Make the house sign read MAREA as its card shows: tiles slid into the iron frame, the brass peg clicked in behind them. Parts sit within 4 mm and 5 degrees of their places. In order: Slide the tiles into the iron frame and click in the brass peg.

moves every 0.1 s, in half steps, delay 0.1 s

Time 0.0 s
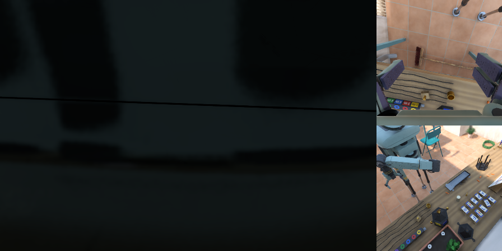C534 R557568301505600495400505499120e488538358

hold
B501502500
B503506500
B507512500
B511517500
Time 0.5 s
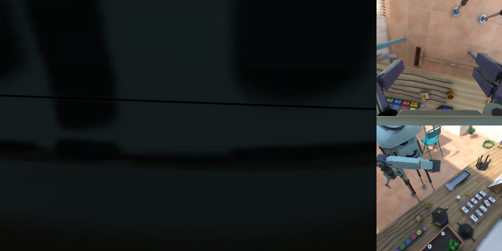C534 R556568302505600495400505499120e487538359

B515523500
B517528500
B520534500
B521537500
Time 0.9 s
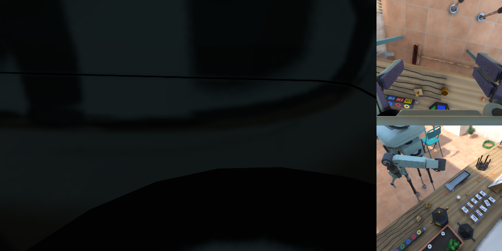C534 R546568310505600495400505499120e479538365

B523539499
B525541499
B526542500
B527544500
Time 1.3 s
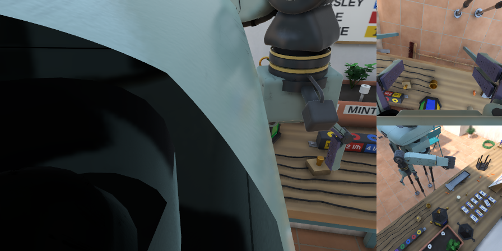C534 R531568321505600495400505499120e465538377

B526543500
B525542500
B523539500
B521536500
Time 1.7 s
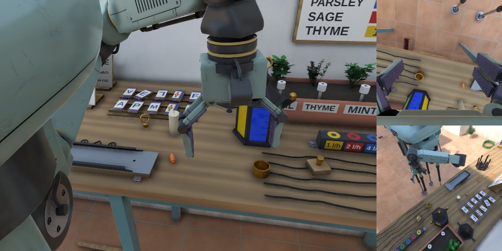C534 R514568335505600495400505499120e448538390

B520532499
B517529499
B514524500
B511518500
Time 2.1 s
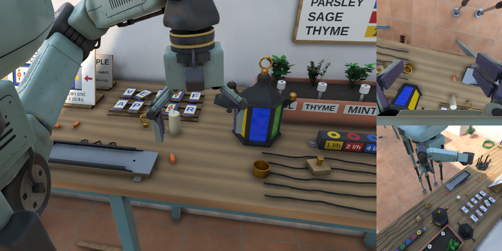C534 R502568344505600495400505500120e435538400

B507512500
B504506500
hold
hold
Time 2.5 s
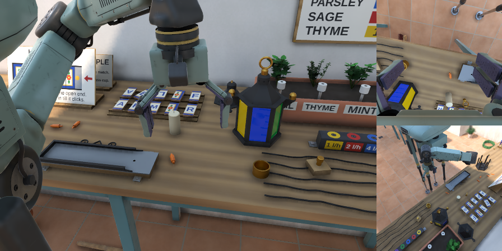C534 R498568347505600495400505500120e429538404

hold
hold
R499500502500498500460
R500502511503486499460
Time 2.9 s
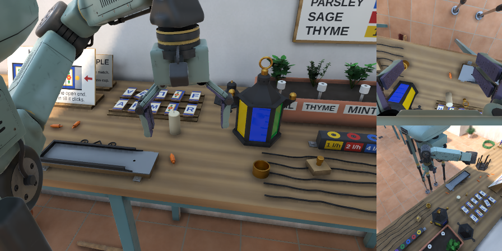C534 R498568347505600495400505499120e430538404

R499504525504470495460
R495508545509456488460
R493510564514446482460
R492514583513438477460
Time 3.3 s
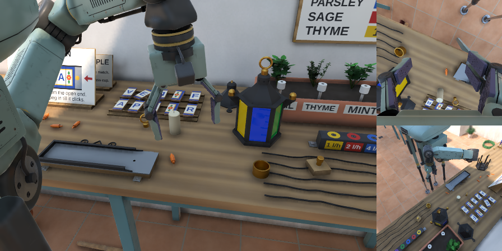C534 R497569354511599502404511475094e423537404

R492516598512432475460
R489520612507430477467
R488520615503430480500
R487524622498428482500
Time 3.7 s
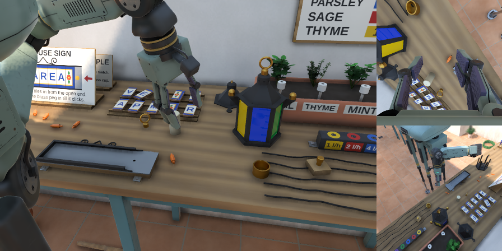C534 R495573375523596517430528434057e404537402

R489524624495426485500
R486526630492426486500e464516493
R486526630492426486500e474516496
R486528630493426484500e481516499
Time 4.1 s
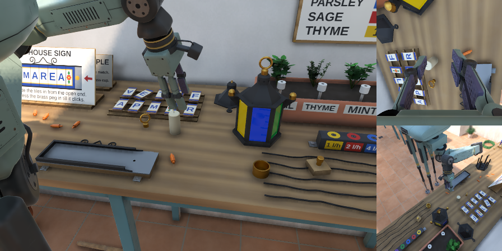C534 R492578401522594525476530408047e393540399

R486528630493426484500
R488528626492428482500
R487530628492426482500
R487530623493428480500
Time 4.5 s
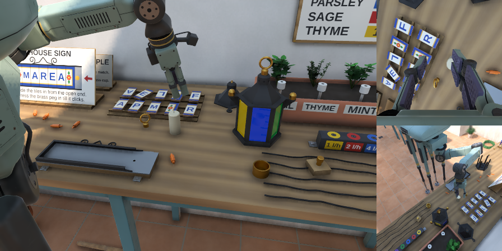C534 R489584428518594529530523407047e390543399

R489532624493428478500
R489534618493428478500
R490534610495428479500
R489534594495432479500
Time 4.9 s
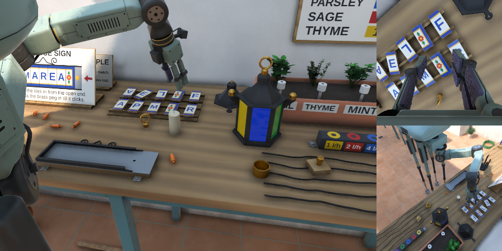C534 R486591454516593532575510435047e393548402

R493534579495440479500
R496532556496450481500
R499526532497464486500
R501514513498480493500
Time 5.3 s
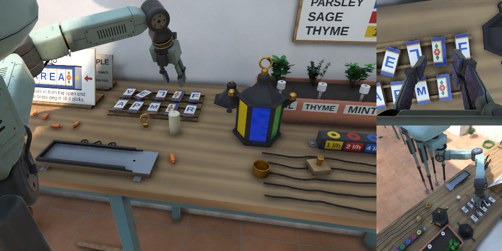C534 R484598469515592535596496471047e396552404

hold
hold
hold
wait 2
R502510505490500505500
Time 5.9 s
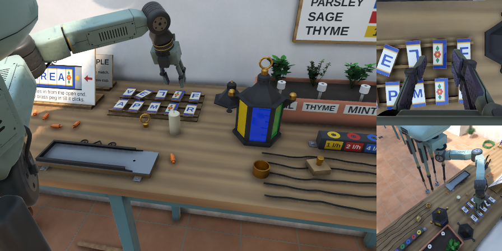C534 R484599470514592536597494476047e397553405

R505520510477500510500
R509534514462500515500
R512540518457500518500
R511540515464500516500
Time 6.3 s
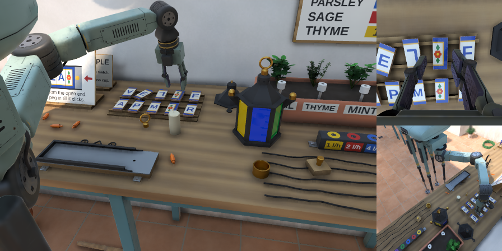C534 R486604472507598516597497477047e407555408

R507534509474500511500
R503530503487500506500
R500526500
R500518500
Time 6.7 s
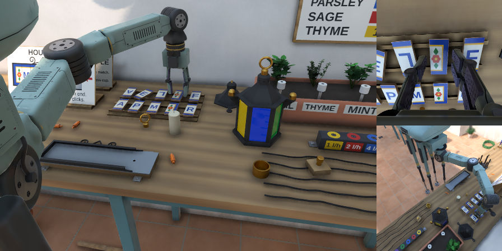C534 R487611474500600500597500477047e423559410

R499510502500500500480
hold
R500502500
hold
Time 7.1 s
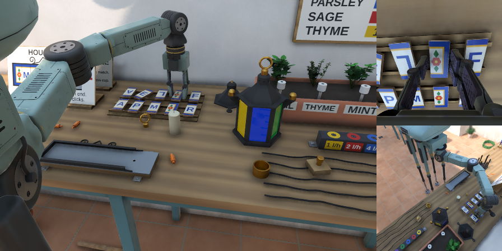C534 R487613474500600500597500477036e423560410

hold
hold
hold
R500500500502500501490
hold
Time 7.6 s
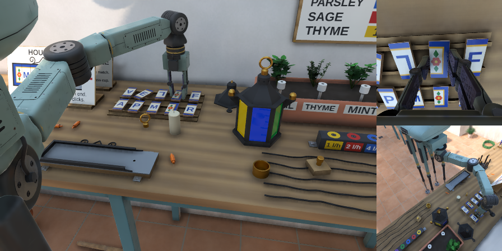C534 R487613474500600500597500477035e423560410

R500502500500500500500
hold
hold
hold
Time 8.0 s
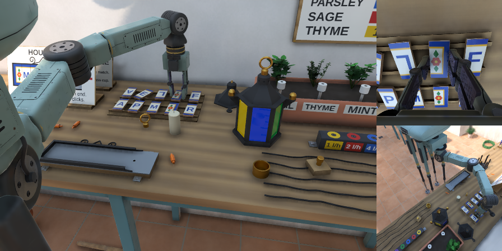C534 R487613474500600500597500477034e423560410

R500488500
R500472500500502500500
R500458496503514499500
R498452489507528498500
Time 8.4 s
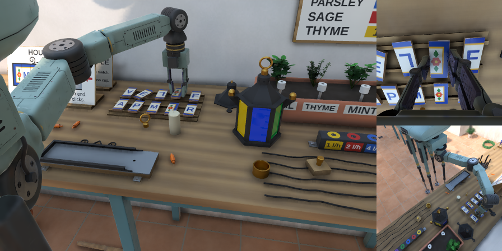C534 R487609474500600500597500476034e423559410

R493450478514540497500
R491448467521550495500e424480490
R488454453526558495500
R486458443529562498500
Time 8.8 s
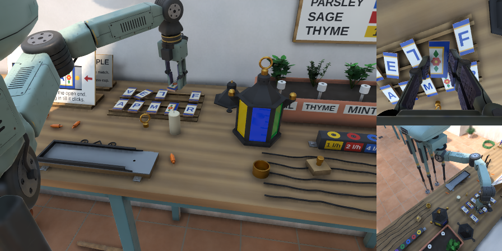C534 R486599468504599512585503447034e413553408

R485464434527564502500
R486468430526564504500
R485476428522564509500
R483480423518564514500
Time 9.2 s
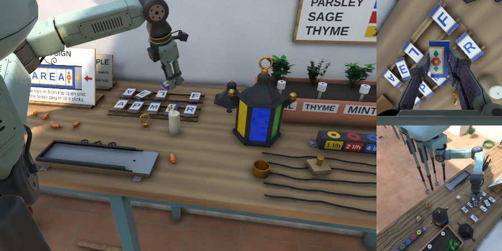C534 R483591454513595529551519416034e394550403

R484482419514566518500
R484486414509566521500
R483490412507568522500
R484494413507568522500
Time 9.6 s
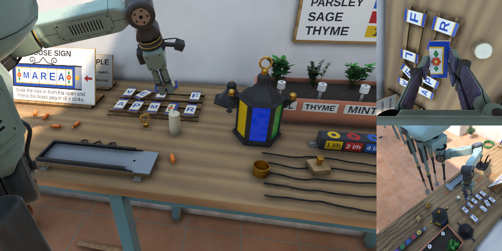C534 R479588436515593533504532405034e384547398

R486498415507566522500e479502488
R484500413507568522500e481504488
R484504413505568521500e482508491
R484508413504568523500e485508494
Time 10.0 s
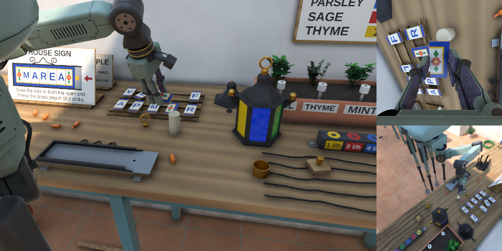C534 R476587418516594531454535418034e378547394

R486512415502568522500
R487516418500568523500
R485522421495566524500
R487528422491566522500
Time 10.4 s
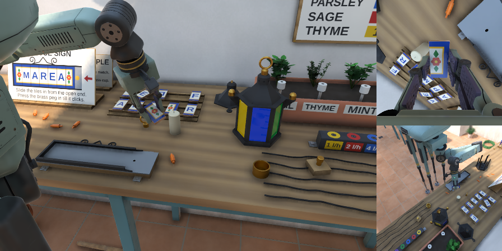C534 R473590400514596525417525451034e376548393

R488534427489568524500
R488538437485564522500
R491544451481556521500
R494544466482546519500
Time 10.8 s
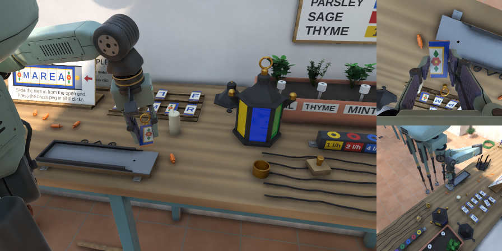C534 R470597386508599511401508494034e378553396

R495540479484534513500
R498534489488524508500
R500520496494512504500
hold
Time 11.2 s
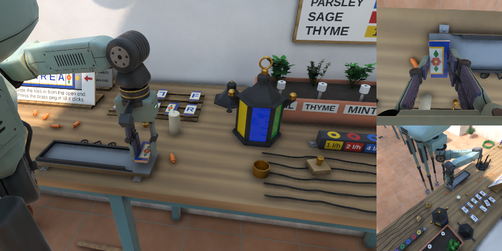C534 R469606382500600500401500517034e382559399

hold
R500498500500500500500
R500502500
R498520499
R494534498
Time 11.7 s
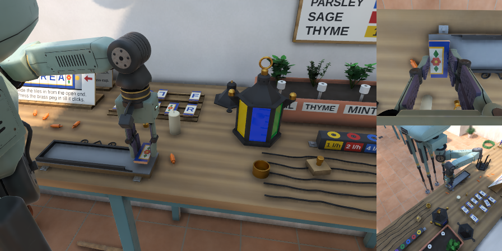C534 R469606382500600500402500518034e382560400

R496532499
R498518499500500500510
R500508500500500500506
R500502500
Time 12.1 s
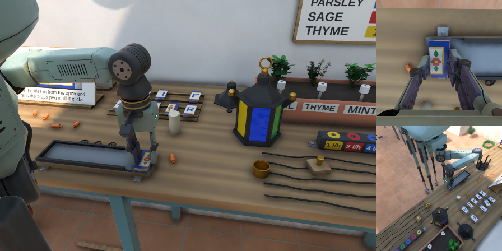C534 R469612381500600500402500518036e381563400

hold
R497498501
R488500504
R474500505
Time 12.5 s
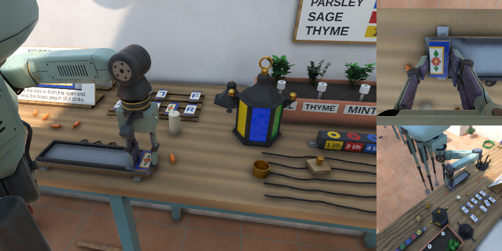C534 R469612381500600500402500518041e381563399

R453500510
R437500512e430502454
R438500510e427482446
R450500508e445482453
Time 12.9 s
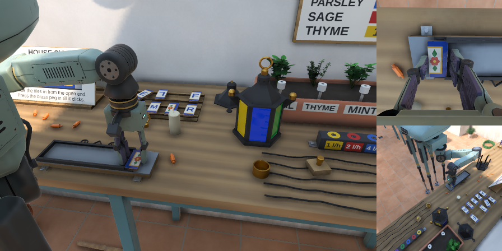C534 R460612383500600500402500518041e371564393

R473500504e471490474
R490500503e490500492
hold
hold
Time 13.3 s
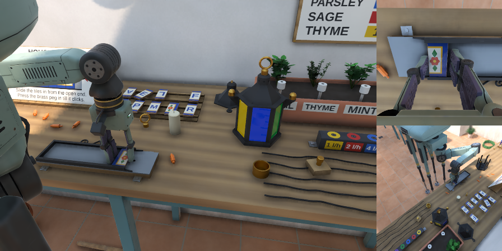C534 R453612384500600500402500518041e363562387

R502488501
R502476501500498500507
R503472503505486498500
R502474507510474495500
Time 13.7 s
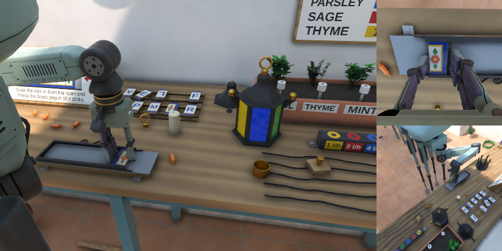C534 R453609385500600500401500517042e363561387

R504474517514460491500
R506470528518450488500
R507470537519442484500
R511470545521438480500
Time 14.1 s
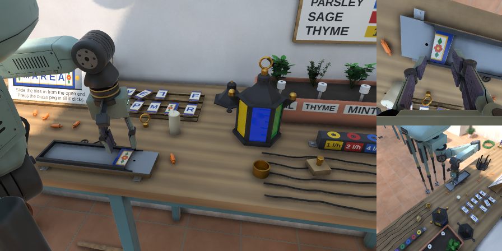C534 R454604388505599510401506491048e362555384

R511474549517436479500
R511474554511434476500
R512474558505432476500
R511476560502434479500
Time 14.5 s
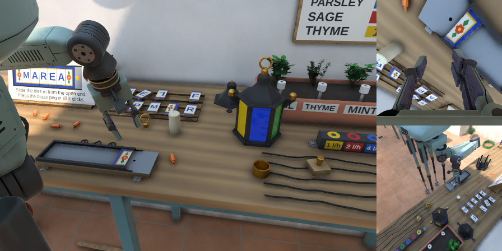C534 R456598398510596526417523448048e360550381

R511480560497434480500
R511482560495434479500
R510482562495434479500
R512484563495432479500
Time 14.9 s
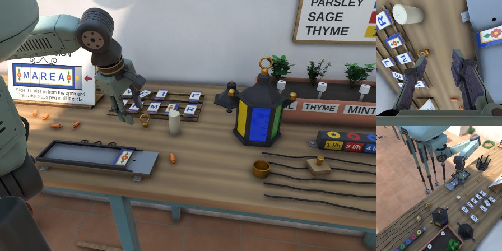C534 R458593411511595530456531416048e363546381

R511486560495434479500
R512488563496434477500
R510492562493434478500
R512494563491432479500
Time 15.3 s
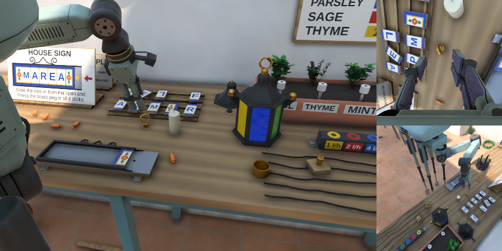C534 R461590424511594531505531405048e367542384

R512496558488434482500
R513498556484434485500
R511502554479436488500e543500532
R512506552478436491500e549502534
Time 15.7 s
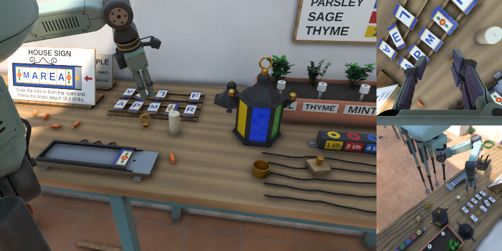C534 R463589437509596527554518418048e374540389

R510512547475436497500
R511516543475436499500
R510520536477440500500
R508528529480446503500
